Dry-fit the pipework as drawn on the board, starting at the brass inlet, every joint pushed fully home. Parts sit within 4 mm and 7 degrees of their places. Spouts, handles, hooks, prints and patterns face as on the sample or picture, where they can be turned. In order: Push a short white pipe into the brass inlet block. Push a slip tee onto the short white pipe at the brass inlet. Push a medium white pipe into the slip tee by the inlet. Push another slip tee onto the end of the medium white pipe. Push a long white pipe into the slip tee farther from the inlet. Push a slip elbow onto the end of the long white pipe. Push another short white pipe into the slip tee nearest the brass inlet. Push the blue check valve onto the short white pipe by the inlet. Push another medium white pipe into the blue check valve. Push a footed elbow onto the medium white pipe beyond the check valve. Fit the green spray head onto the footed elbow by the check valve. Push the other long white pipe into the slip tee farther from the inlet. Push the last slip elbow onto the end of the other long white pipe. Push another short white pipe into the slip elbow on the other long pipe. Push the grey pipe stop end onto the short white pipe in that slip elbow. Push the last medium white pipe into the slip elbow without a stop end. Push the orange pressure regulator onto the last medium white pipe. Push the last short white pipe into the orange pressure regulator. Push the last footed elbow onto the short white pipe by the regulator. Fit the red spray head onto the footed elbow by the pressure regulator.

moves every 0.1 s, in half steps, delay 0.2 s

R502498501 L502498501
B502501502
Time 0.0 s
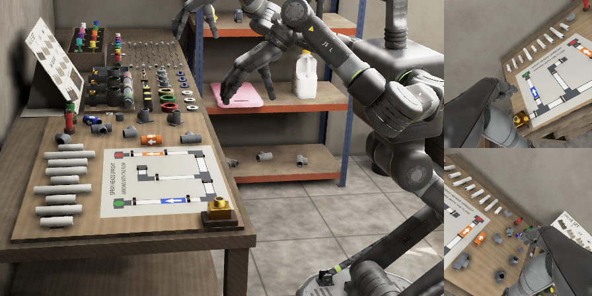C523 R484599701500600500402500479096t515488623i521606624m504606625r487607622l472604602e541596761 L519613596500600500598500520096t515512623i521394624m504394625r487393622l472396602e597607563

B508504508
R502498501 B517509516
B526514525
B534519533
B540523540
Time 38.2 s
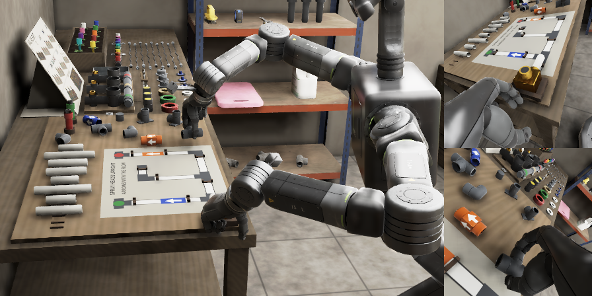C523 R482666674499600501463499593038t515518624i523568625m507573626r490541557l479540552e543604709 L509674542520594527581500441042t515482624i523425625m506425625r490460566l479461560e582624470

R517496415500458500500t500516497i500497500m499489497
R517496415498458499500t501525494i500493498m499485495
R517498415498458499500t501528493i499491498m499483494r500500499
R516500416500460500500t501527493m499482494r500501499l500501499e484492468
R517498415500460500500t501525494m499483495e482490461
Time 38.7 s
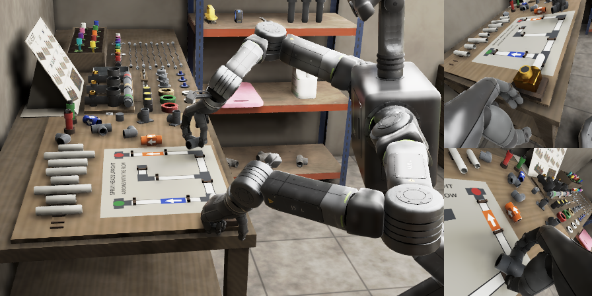C523 R485665651500600500432499573037t515519624i523568625m507574626r490542558l478541552e539602703 L509674542520594527581500441042t515482624i523425625m506425625r490460566l479461560e582624470

R516498416500460500500t501523494i500492498m498485495r500501499e484494464
R517498415498458499500t500519496i501494499m498487496e484496462
R516498416498458499500t500515497i501496499m498490497
R516496416499458502500t500513498i501498500m499491498
R516500416499460502500t499511498i501500500
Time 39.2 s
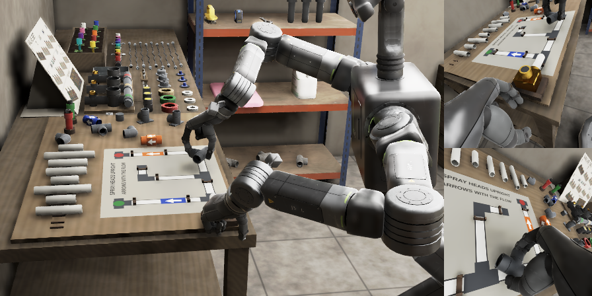C523 R489665628500600501410500543037t515519624i523568625m507573626r490543556l478542551e534601693 L508674542520594527581500441042t515482624i523425625m506425625r490460566l479461560e582625470

R517498415498458499500t499510498m499491497
R516500416498460499500t499510499e486504456
R516502418500460500500t499512498m499490497e488500453
R516506423499462502500t499513498i501499500m500490497
R513514437497468501500t500516497i501498500m500489497
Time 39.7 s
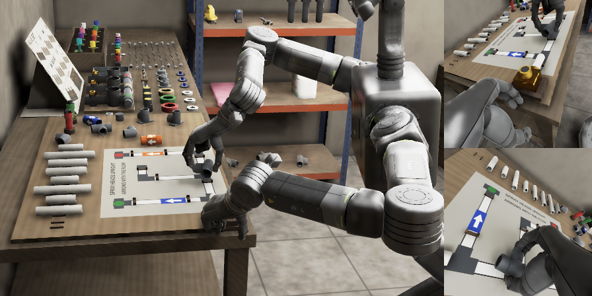C523 R493665606500600500400500508038t515518624i523568625m506573626r490543556l478542551e530602683 L508674542520594527581500441042t515482624i523425625m506425625r490460566l479461560e582624470

R511520453498476499500
R507520475500486500500
R503514491t499513498i500499500
R503508499t499512498m499490497
Rt499511499i501500500
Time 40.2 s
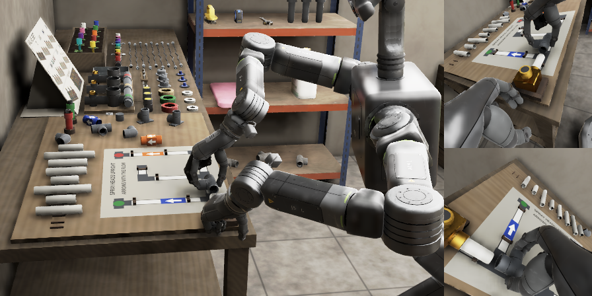C523 R495670593500600501401500485037t515518624i524568625m506573626r490543556l478542551e528605675 L508674542520594527581500441042t515482624i523425625m506425625r490460566l479461560e582624470

Rt499510499i501500500
hold
Rt499509499i500501500m500492498
R502502501497502501500t499508499
R503506499495506502500m500493498r500499500l501499501
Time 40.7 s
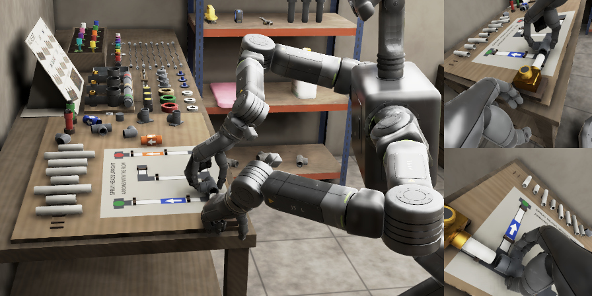C523 R495671593500600501401500485038t515518625i524568625m506573626r490543556l478542551e528606674 L509674542520594527581500441042t515482624i523425625m506425625r490460566l479461560e582624470

R503508499495506502500m500492498r500499501
R503506499497506503500t499509499
Rt499510498
R503500499499502502500
R503500497
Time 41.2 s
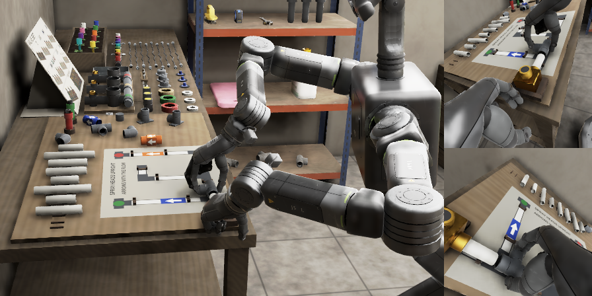C523 R495672592498600498401497490038t515517625i524568625m507573626r490542557l479541552e527607674 L509674542520594527581500441042t515482624i523425625m506425625r490460566l479461560e582624470

R504500495t499510498m499490497
R503498493500502500500t499512498i501499500m499489497r499501499l500501499
R503498493t499513498
R503498491t500514498i500498500
R505496491t501515497m499488496r500500499e499494485
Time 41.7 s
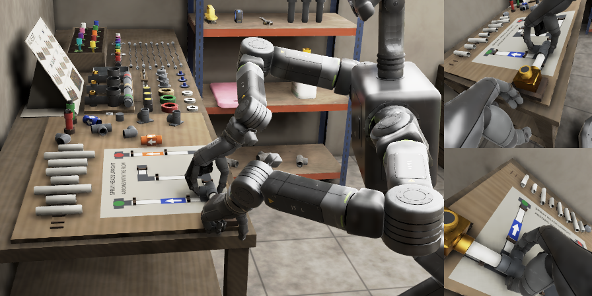C523 R495673590497600498400497491038t514518624i524568625m506574626r490543557l479542551e527608672 L509674542520594527581500441042t515482624i523425625m506425625r490460566l479461560e582624470

R505496491498502499500t502516498m499487496
Rt504515497m499488496
R504496500t505514498 L502496501
R503498503499498502500t506512499i501500500m499489497
R503498503t505511499i501501500m500490497
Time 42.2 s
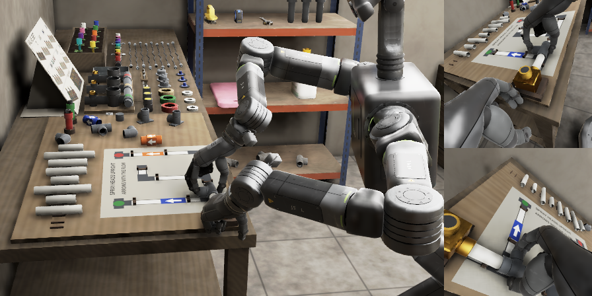C523 R495673589497600497400497492037t511518624i523567625m506574626r490543556l478542551e527607670 L508674542520594527581500441042t515482624i523425625m506425625r490460566l479461560e582624470

Rt503510499
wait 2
Rt501505500m499495499
Rt500501500m499500500
Rt500499500i500501500m500501500
Rt500499500i500502500m500502500
Rt500498500i500503500m500502500
Rt500497500i500504500m500503500
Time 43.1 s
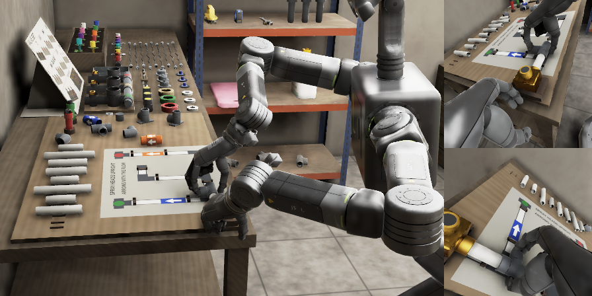C523 R495673590497600497400497492041t514516625i523568625m506575626r490543556l478542551e527607671 L508674542520594527581500441042t515482624i523425625m506425625r490460566l479461560e582625470

Rt501493500i500514500m500507500r500499502l500499503
Rt501495500i500515500r500498506
Rt501497500i500509500m500504499r500499505l501498506
Rt501500500r500499503l500499503
Rr500500502l500500503
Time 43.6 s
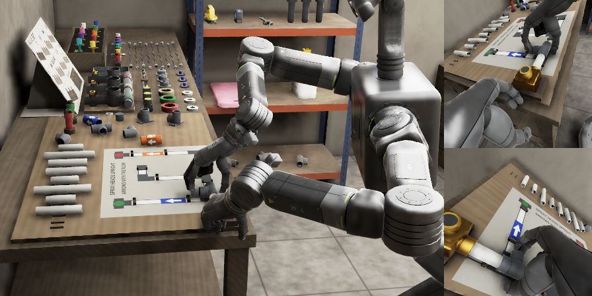C523 R495673589497600497400497491056t514511625i523581626m506582626r490542558l478541553e527607671 L509674541520594527581500441042t515482624i523425625m506425625r490460566l479461560e582625470

Rr500500502l500500502
Rr500500502
Rr500500502
R501494503r500500502l500500501
R501490503
R503478503
R507464509503498499500r500499501
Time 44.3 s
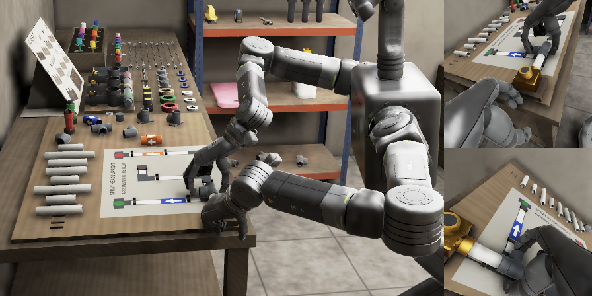C523 R495672590497600497400497491058t515510625i523584625m506583625r490541565l478540558e527607671 L508674542520594527581500441042t515482624i523425625m506425625r490460566l479461560e582625470

R516458521507498498500l501499501
R528466540513496499500
R537484554519494501500e512468526
R542500558522492499500e511472521
R537514550518494498500
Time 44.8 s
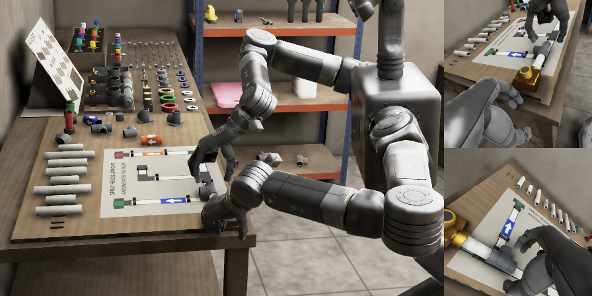C523 R499665595498600504401498489058t515510625i523584625m506583625r490540566l479539560e528602674 L509674542520594528581500441042t515482624i523425625m506425625r490460566l479461560e582625470

R524530532511496498500
R511534517506498500500
R506526507
R503512503
hold
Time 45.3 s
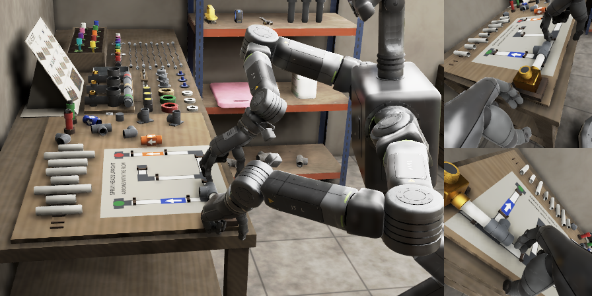C523 R505671605497599515401500485058t515510625i523584625m506583625r490540566l479539560e530600678 L508674542520594527581500441042t515482624i523425625m506425625r490460566l479461560e582624470

R502498501
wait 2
R501498496 L500496513
R502498490 L495494524
R505500481501500498500 L498494527
R507500477 L503496520
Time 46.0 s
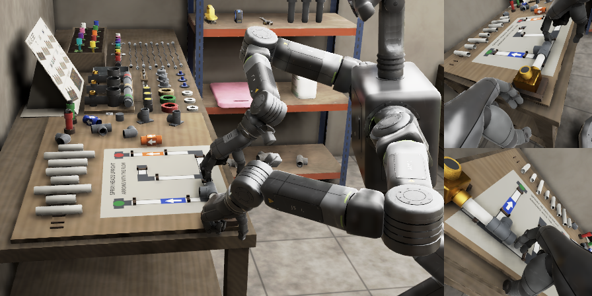C523 R505672604497599515401500485058t515510625i523584625m506583625r490540566l479539560e529601678 L508674542520594527581500441042t515482624i523425625m506425625r490460566l479461560e582625470

R508500479i501499500 L506498517503502499500i502496501
R508502484i502499500 Li503494502
R510502485i504499500 Li503491502
R510500485i505499500 L507498511500502500500i504489502
R510500485i506499500 L506498513i504488502
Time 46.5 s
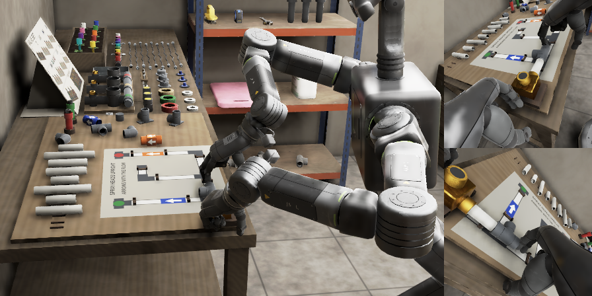C523 R505672601498599516401500487058t515510625i519583625m506583625r490540566l479539560e528602674 L508673545520594528581500441038t515482624i521432624m506426625r490460566l479461560e580626471

R511500483 Li505486502m501498500
R511502481i507498500 Li505485502
Ri508498501 Li506483501
R511500481i508497501 L508498514i507482501
R511500481i509496501 Li507481501
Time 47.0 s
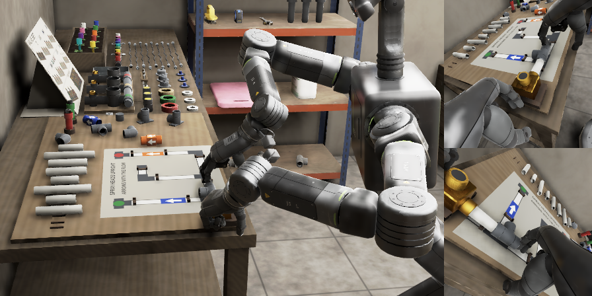C523 R506672600498599516401500489058t515510625i519584625m506583625r490540566l479539560e528602672 L508673545520594527581500442038t515482624i522432625m506425625r490460566l479461560e580626471

R512500479 Li508480501
R513502477i510495500e500492483 Li508479501
R513502477e500494483 Li508478501m500501500
R513500477i511494500e499502487 Li508477501
R514502475499488497500e497506484 L506498517i509476500
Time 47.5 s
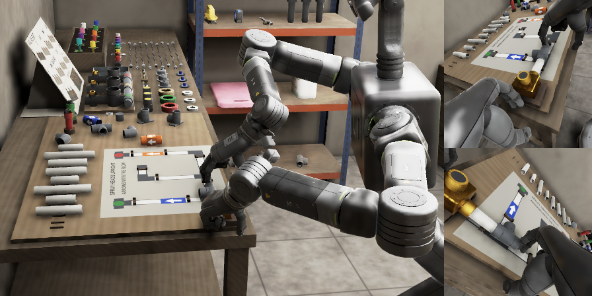C523 R506672600498599516401500490058t515510625i519585625m506583625r490540566l479539560e528601671 L508673545520594527582500442039t515482624i523431625m507424625r490460566l479461560e580626471

R514502473i512494500 Li509475500
R516502470 L508498520i509474500
R516502470i512494500 L509498522i509473500
R517504472 Li509472499
Ri512494500 L509500522i510471499
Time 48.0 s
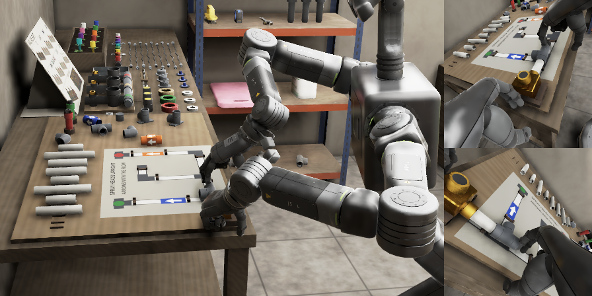C523 R506672598497599516400499491058t515510625i521583625m506583625r490540566l479539560e528601669 L508673545520594527582499442039t515482624i523430625m507425625r490460566l479461560e580626471

Li510470499
R514504480i513494500 L507500522
R514504492i513494499 L505500515i510469499
R513504505 L506502507i511468498
R510504514i512495499 L505502498i510468498
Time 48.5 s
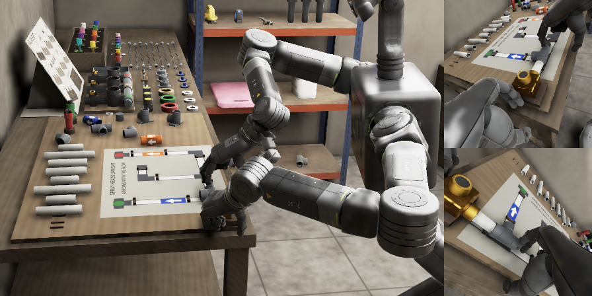C523 R506672598497599516400499491057t515510625i522582625m506583625r490540566l479539560e528601669 L508673545519594527582500443040t515482624i523429625m507425625r490460566l479461560e580626471

R505502521 L503500493i509470497
R504502518i505499500 L500498496i507473497
R500502511i501500501 L496494500i505478497
R500502506i499501501 L496494505i503483498
Ri498501501 Li502487498
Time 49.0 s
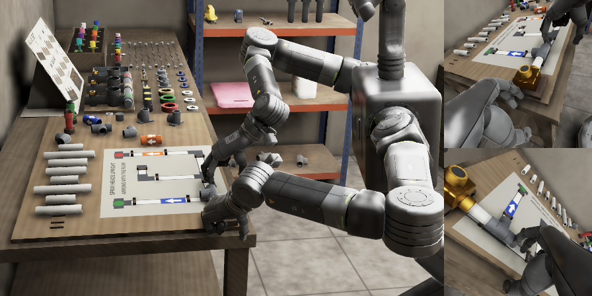C523 R506672602497599515401499486056t515510625i533579625m506583625r490540566l479539560e529601675 L509674541520594527581500441047t515482624i529414626m507425625r490460566l479461560e582625470

Ri497502500 Li500491499
Ri497502500 Li499494499
Ri496502500 Li498496500
Ri495502500 Li498498500
Ri495501500 Li498501500
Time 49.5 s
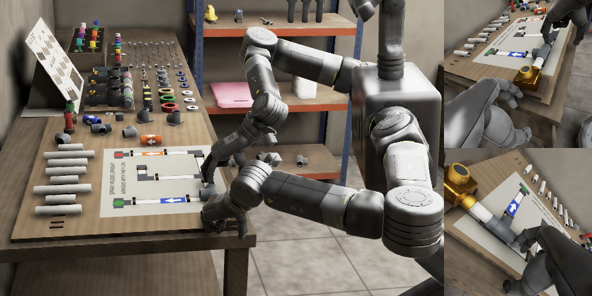C523 R506672602498599515401500485057t515510625i529581626m506583625r490540566l479539560e529602676 L508673541520594528581500441048t515482624i527412626m507425625r490460566l479461560e582625470

Li499503500
Li499505500
Li499507500
Li499508500
Li499507500
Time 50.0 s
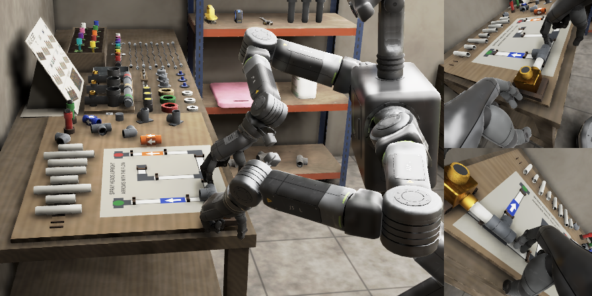C523 R506672603498599516401501485057t515510625i524583626m506583625r490540566l479539560e529602676 L508673542520594528581500441046t515482624i524416626m507425625r490460566l479461560e581625470

R501496503 L504496501
R501492503 L504492501
R501480503 L502482501
R502468501 L501470503
R502458501e508472501 L501460503
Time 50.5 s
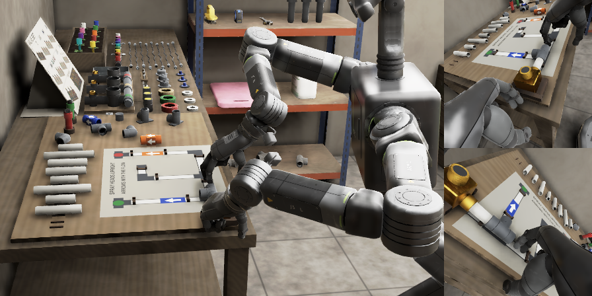C523 R506671603498599516401501485057t515510625i524583626m506583625r490540566l479539560e529601676 L508673542520594528581500441042t515482624i523424626m507425625r490460566l479461560e582625470

R502456501 L501452503
R501462503 L502452501
R503478503 L504458501
R501484503 L501464503
L501476503
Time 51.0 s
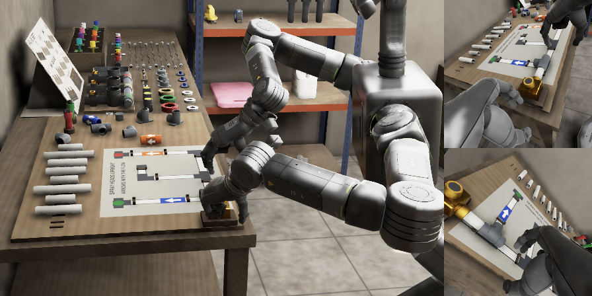C523 R506662603498599516401501485057t515510625i524583626m506583625r490540566l479539560e531596677 L508663542520594528581500441042t515482624i523424626m507425625r490460566l479461560e582623470

hold
L501494503
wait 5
R504498501
hold
hold
R502498501
hold
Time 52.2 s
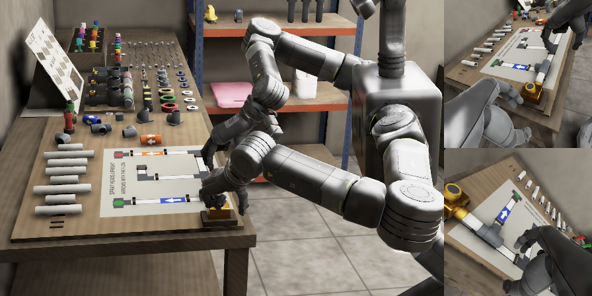C523 R506661602498599516401501485057t515510625i524583626m506583625r490540566l479539560e531595677 L508659542520594528581500441042t515482624i523424626m507425625r490460566l479461560e581623470

hold
B500496505
B501488514
B502477525
B503468535
B504460544
B506453553
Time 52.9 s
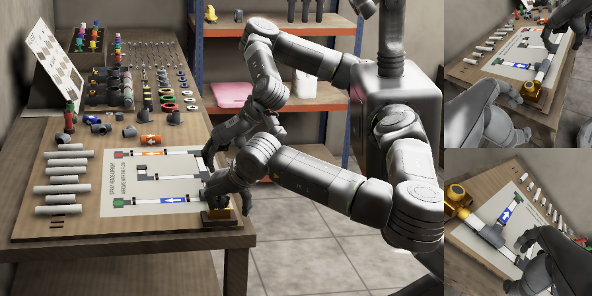C523 R506661602498599516402501481057t515510625i524583626m506583625r490540566l479539560e528595679 L511659542519594529583500444042t515482624i523424626m507425625r490460566l479461560e586623474

B507446561
B508440568
B509436572
L501498503 B510432576
B510430580
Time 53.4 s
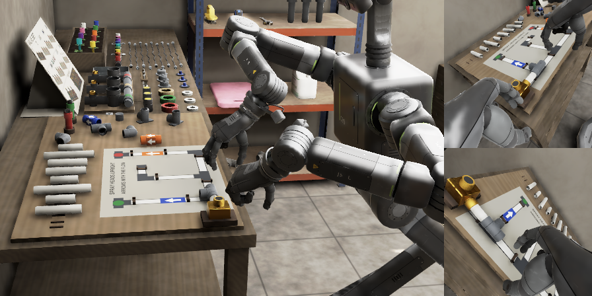C523 R507661607494599515407500462057t515510625i524583626m506583625r490540566l479539560e513595686 L523658549513594532592500461042t515482624i523424626m507425625r490460566l479461560e610623496

B510428583
B510428582
B510429580
B510431578
B509435572
